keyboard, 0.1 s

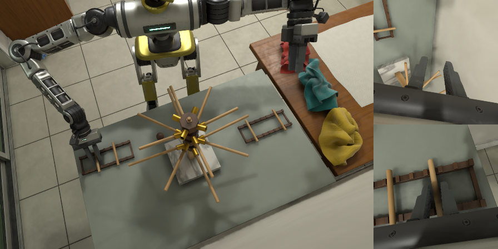R -420 984 300, 21 77 -61, -94 0 -34, 19. L 303 614 464, 5 73 -69, 15 -68 -71, 30. Base. Camera 1005, -4 91 42, 100 4 0

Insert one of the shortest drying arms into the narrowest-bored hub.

-
